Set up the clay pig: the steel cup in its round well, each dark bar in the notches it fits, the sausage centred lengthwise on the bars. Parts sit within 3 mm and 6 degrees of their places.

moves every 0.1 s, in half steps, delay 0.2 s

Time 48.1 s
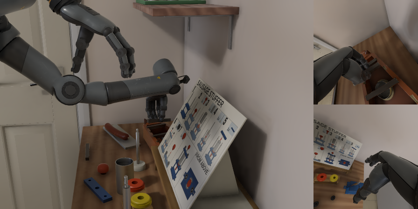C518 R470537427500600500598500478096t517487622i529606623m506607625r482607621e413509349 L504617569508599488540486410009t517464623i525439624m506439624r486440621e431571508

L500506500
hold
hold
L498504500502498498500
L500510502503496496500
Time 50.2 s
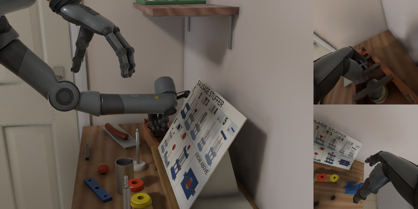C518 R470537427500600500598500478096t517487622i529606623m506607625r482607621e413509349 L505626569511599505540500408008t517464623i525439624m506439624r486439621e427574506

Lt501494498i500505499m500501500
L500502500t499500500i500501500m500501500r500501500
Lt500501500i500499500m500499500r500499500
L500500498t500501500i500498500m500498500r500498500
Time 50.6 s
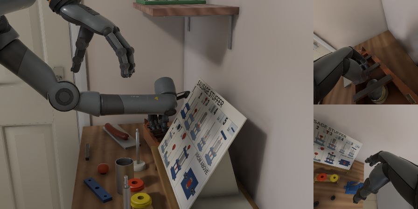C518 R470537427500600500598500478096t517487622i529606623m506607625r482607621e413509349 L505626569511599506540501408009t517464623i525439624m506439624r486439621e427574506

Lt500502500i500497500m500497500r500497500
Lt500503500i500497500m500497500r500496500
Lt500503500i500497500m500497500r500496500
L498496500t500504500r500496500
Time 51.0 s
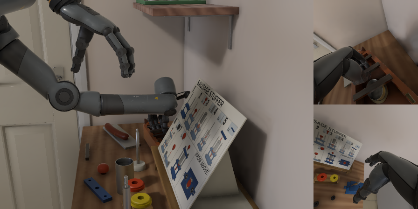C518 R470537427500600500598500478096t517487622i529606623m506607625r482607621e413509349 L505626569511599505540501408014t517467623i525437625m506436624r486437622e427574506

L493482503t500504500
L483468507i500499500
L449466515498500502500
L413472523t500501501m500499501r500500499
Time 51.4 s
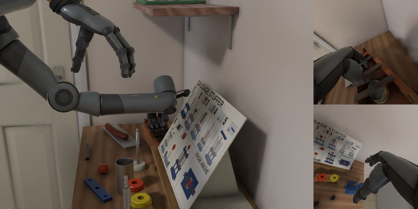C518 R470537427500600500598500478096t517487622i529606623m506607625r482607621e413509349 L504624569511599505540501408021t517471623i525434625m506434624r486433622e427575506

L391476519497500504500
L383478508497498506500t500501500
L385480484499498508500
L391482461499500508500e416536467
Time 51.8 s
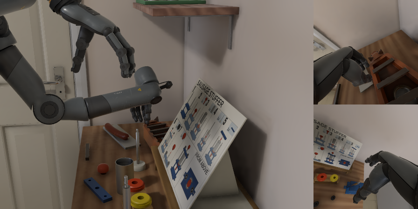C518 R470537427500600500598500478096t517487622i529606623m506607625r482607621e413509349 L485618573509599504539500408023t517473624i525434625m506433625r486433621e415584503

L410486432497500508500e409532484
L435490407497498508500e413526501
L460496390497498508500e429516510
L482502383497500506500e452510510
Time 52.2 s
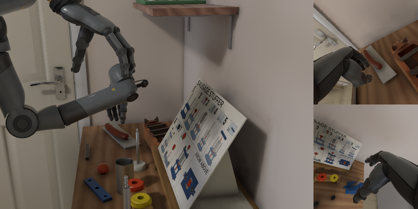C518 R470537427500600500598500478096t517487622i529606623m506607625r482607621e413509349 L463614562505600503540500408024t517473623i525433625m506433625r486433621e396592497

L499506392497500506500e481502482
L510510408497500506500e502496454
L514514433e507494459
L509516459e501496480
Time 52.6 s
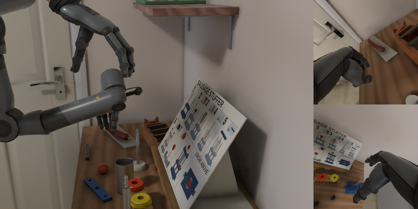C518 R470536427500600500598500478096t517487622i529606623m506607625r482607621e413509349 L459615539501600501540501408024t517473623i525433625m506433625r486433621e385594497

L503512480e501498494
L501504496
hold
hold
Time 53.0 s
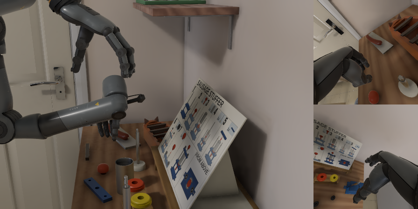C518 R470537427500600500598500478096t517487622i529606623m506607625r482607621e413509349 L460617531500600501540501408024t517473623i525433625m506433625r486433621e385593491

B501500501
B510500509
B524500522
B538501535
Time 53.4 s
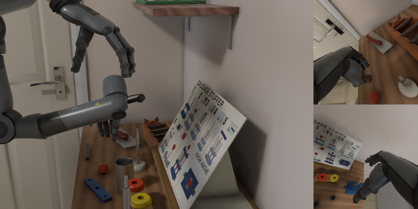C518 R470536427500600500598500479096t517487622i529606624m506607625r482607621e413509349 L460617531500600501540501408024t517473623i525433625m506433625r486433621e385594491

R516508503 L512506502 B544502541
B542502538
B531501526
L490496500 B514500510
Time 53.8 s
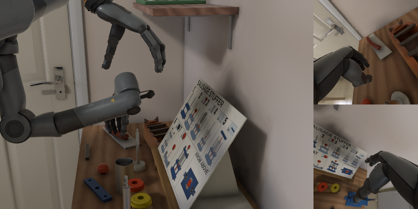C518 R489537438500600500599500489096t517487622i529606623m506607625r482607621e437509353 L468618540500600501550501413024t517473623i525433625m506433625r486433621e395593492

R478490496 L484494497
hold
hold
hold
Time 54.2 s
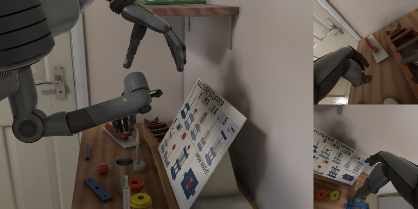C518 R496537442500600500600500493096t517487622i529606623m506607625r482607621e450509356 L471618543499600500552501415024t517473623i525433625m506433625r486433621e401594493

hold
hold
hold
L492494499
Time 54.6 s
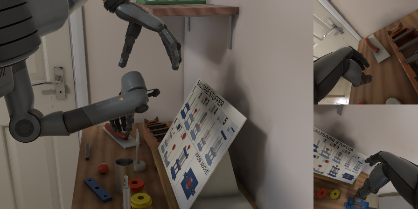C518 R495537441500600500600500492096t517487622i529606623m506607625r482607621e449509356 L471618543500600500552501415024t517473623i525433625m506433625r486433621e401593493

hold
L500500502t500502500i500497500m500498499r500498500
L503498517500504500500t500506500i501494500m500494499r499494500
L502492537500512500500m500494500e491504539
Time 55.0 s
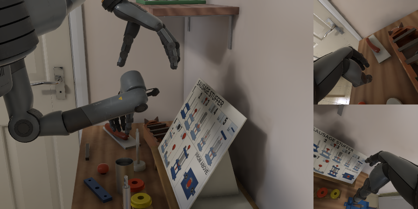C518 R494536441501600500600499492096t517487622i529606623m506607625r482607621e449509356 L470617543500600501552500415024t517473623i525433625m506433625r486433621e402593493

L495490562500532498500e462508577
R496498501 L487496583501554496500e434506586
L481502584499568496500i500499500e418500565
L477508575499574496500e407494545
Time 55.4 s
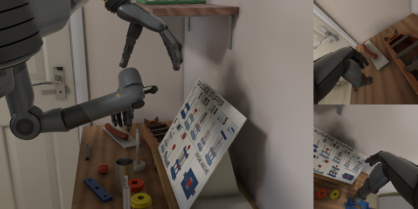C518 R495537441500600500600500492096t517487622i529606623m506607625r482607621e449509356 L470616553501600501536501407035t517479623i526428625m506427625r485427621e398594502

L469512564501576496500
L460516552501576494500
L449518534499576494500
L440522516497576495500
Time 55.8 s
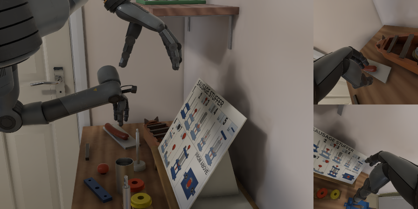C518 R495537441500600500600500492096t517487622i529606623m506607625r482607621e449509356 L465618569503600500481500402036t517479623i526427625m506427625r485427621e379593514

L438524495497576495500
L441524479497576495500
L443524466497576495500e395410541
L445524456497576495500
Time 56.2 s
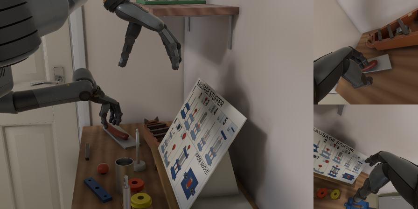C518 R494537442500600500600500492096t517487622i529606623m506607625r482607621e449509356 L453623570504600496430500428036t517479623i526427625m506427625r485427621e353583520

L446526450496568497500
L452528449496558499500
L465526457496538499500
L477524470496520499500
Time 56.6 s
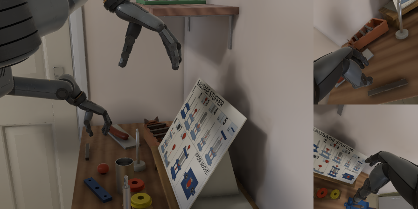C518 R494537442500600500600500492096t517487622i529606623m506607625r482607621e449509356 L441629560502600492403500474036t517479623i526427625m506427625r485427621e334563531

L489516482498508500500
hold
L498500500
hold
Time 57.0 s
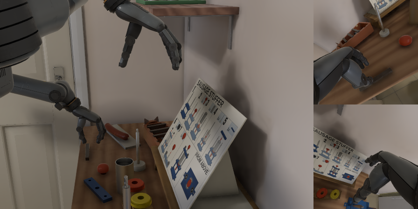C518 R495537441500600500600500492096t517487622i529606623m506607625r482607621e449509356 L437633555501600491401500488036t517479623i526427625m506427625r485427621e331555535

L498502498t500499500i500502500m500503500r500502500
L488514488i500501500m500501500r500504500
L476528477500502500500t500494499i500504499m500502499
L477534480t500497500i500503500m500502500
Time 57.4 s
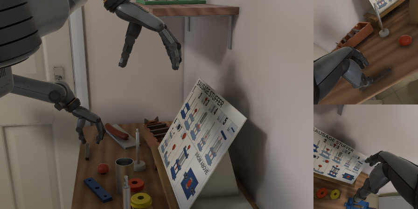C518 R495537442500600500600500492096t517487622i529606623m506607625r482607621e449509356 L436633554501600490401500488035t517479623i526428625m506428625r485428621e330555534

L486536487t500497500m500502500
L495530495t500502501i500500501
L498524500t500499500i500501500
L502514500t500492499i500505499m500503499
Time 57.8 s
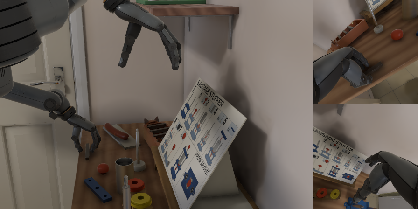C518 R494537441500600500600500492096t517487622i529606623m506607625r482607621e449509356 L432642551501600491401500489029t517476623i526431625m506430625r485431621e329556530

Lt500499500i500501500m500499501
Li500499500
Lt500504501
Lt500500501i500502500m500499502r500501500
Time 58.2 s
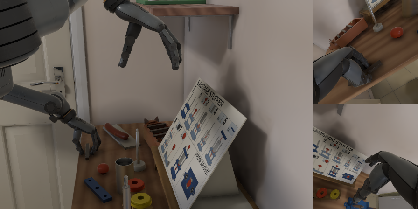C518 R494537441500600500600500492096t517487622i529606623m506607625r482607621e449509356 L432643551502600491401501489023t517472623i525433624m506433623r485431621e330557530

L496504499t500497500i500505500m500503501r500504500
L496502499t500496500
L496502499t500495500i500505500m500504500r500504500
Li500505500m500504500r500504500
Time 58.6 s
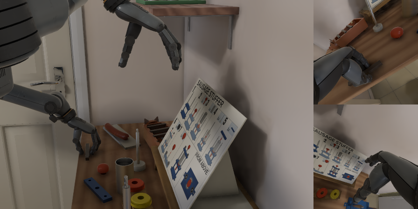C518 R494537441500600500600500492096t517487622i529606623m506607625r482607621e449509356 L432642551502600491401501489022t517472624i525435625m506433624r486433621e330557530

Lt500496500i500505500m500504500r500504500
Lt500496500i500505500m500504501r500504500
Lt500496500i500505500m500504501r500504500
Lt500501500i500500499m500504501r500504500
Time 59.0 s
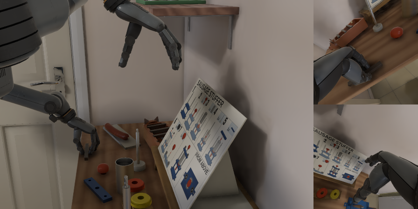C518 R495537441500600500600500492096t517487622i529606623m506607625r482607621e449509356 L432642551502600491401501489013t517468624i525440625m506438624r486437621e330557530

Lm500505500r500504500
Lt500496499i500503499m500501500r501506500
Lt501488497i499507499m500501499r501506500
Lt501483495i499510498m500501499
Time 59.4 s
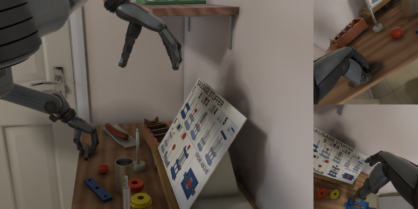C518 R495537441500600500600500492096t517487622i529606623m506607625r482607621e449509356 L432642551502600491401501489012t517469624i525440624m506442625r486442621e330557530

Lt502481494i499510497m500503498r500503499
Lr500503499
Li499510496
Lt501483494m500502499
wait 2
L502480500
L510456502500504502500
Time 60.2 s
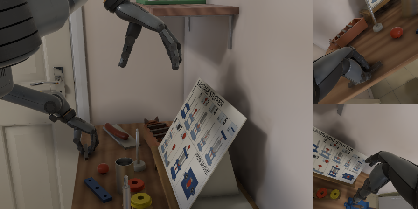C518 R494537441500600500600500492096t517487622i529606623m506607625r482607621e449509356 L432642551501600491401500489008t517467624i525442625m506442624r487444621e330557530

L543434499500518502500
L576426497501532504500r500504498e547478591
L602434496501546504500e583482616
L619450492501558506500e620482627
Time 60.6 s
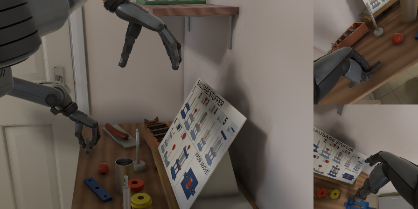C518 R494537441500600500600500492096t517487622i529606623m506607625r482607621e449509356 L436634551500600491400499494008t517467624i525442625m506442624r487444622e331553536

L627462492503564507500e648484615
L630470490505568505500e661488589
L624476489505566505500
L616480488506562503500
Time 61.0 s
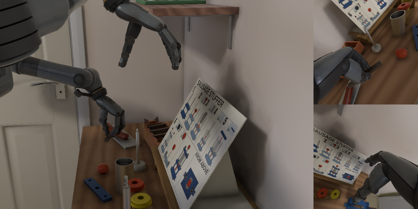C518 R495537442500600500600500492096t517487622i529606623m506607625r482607621e449509356 L460622549492600494407494535008t517467624i525442625m506442624r487445621e356550561

L616484488504558501500
L618488488504556501500
L616494488506548501500
L610500489504540499500t501483495i499511496m500501500
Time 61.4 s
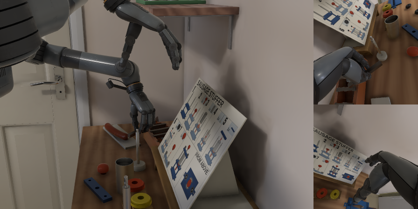C518 R495537441500600500600500492096t517487622i529606623m506607625r482607621e449509356 L486618547488599504433489574008t517467624i525442625m506442624r487445621e391550569

L585506491502528498500
L554512491502514498500
L525510496
L506504499
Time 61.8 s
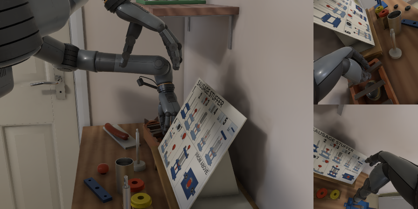C518 R495537441500600500600500492096t517487622i529606623m506607625r482607621e449509356 L509618545489599510459487590009t517467624i525442625m506442624r487444621e419555560

L500500500500500498500
hold
hold
L499500504498502498500
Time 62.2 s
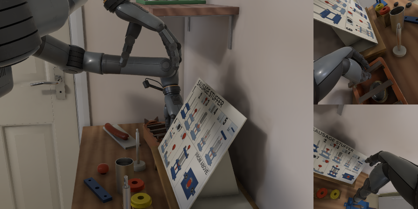C518 R494537442500600500600500492096t517487622i529606623m506607625r482607621e449509356 L512620545490599511461486591009t517467624i525442625m506442624r487444621e423556557

L499500508496504497500
L498504510494504497500
L499506508494506497500
L499510506
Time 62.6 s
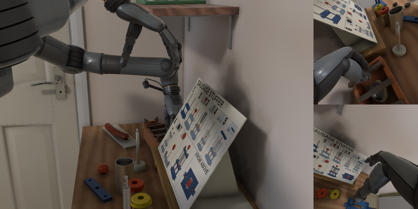C518 R495537441500600500600500492096t517487622i529606623m506607625r482607621e449509356 L512620545491599510462488592009t517467624i525442625m506442624r487444621e423556558

L502510502
L500510500
L498508498500498500500
L497506495500496502500
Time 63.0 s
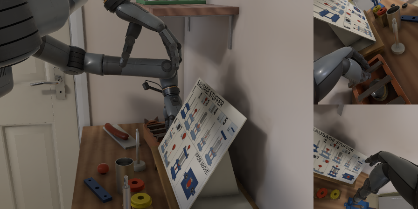C518 R495537442500600500600500492096t517487622i529606623m506607625r482607621e449509356 L512622547493599507464491593009t517467624i525442625m506442624r487444621e424557557

L495504493500494502500
L495504493497496504500
L498504498497500506500
L501504496497506504500
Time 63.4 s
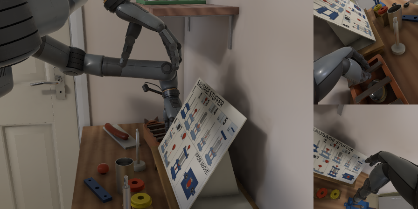C518 R495537442500600500600500492096t517487622i529606623m506607625r482607621e449509356 L511624546491599507462490592008t517467624i525442625m506442624r487444621e423558556

L501502496496510499500
L502502498492508499500
L502504502488502498500
L501504504487500496500
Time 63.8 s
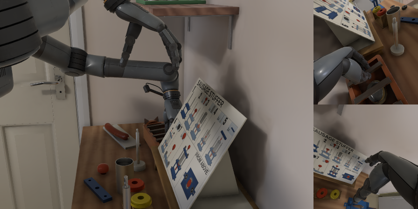C518 R495537441500600500600500492096t517487622i529606623m506607625r482607621e449509356 L511625545490599505465492593009t516467624i524442625m506442624r487444621e425558555

L499504506485500493500
L499502506489500496500
hold
hold
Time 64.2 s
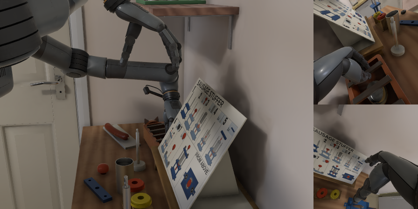C518 R495537441500600500600500492096t517487622i529606623m506607625r482607621e449509356 L511626546493600494466503594008t517467624i525442625m506442624r487444621e427559554

L500500502t502485495
L499502504t501493498i500505498m500501500r500502499
Lt500501500i500499500m500499500r500499500
L499500506r500499500
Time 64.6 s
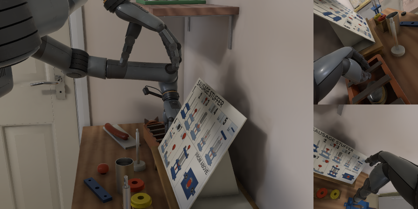C518 R495537441500600500600500492096t517487622i529606623m506607625r482607621e449509356 L511626546493599493466505594009t517467624i525442625m506442624r487444621e427559553

Lt499502500i500499500m500498500r500498500
L499502506t500503500i500499500m500498500r500498500
Lt500504500i500497500m500496500r500497500
L497498504t500505500i501494499m500493500r499489500
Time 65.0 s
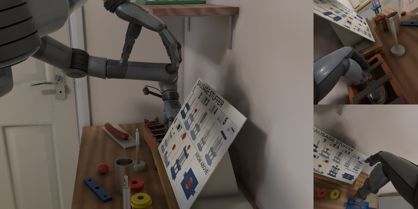C518 R495537441500600500600500492096t517487622i529606623m506607625r482607621e449509356 L511626546493599493466505594013t517468624i525439625m506440625r486442621e427559553

L495482505i501494499m500493500r499489500
L486466510500502500500m500497500r499493499
L458464531500514500500i500499500r500500499
L430468553500528498500i500501500
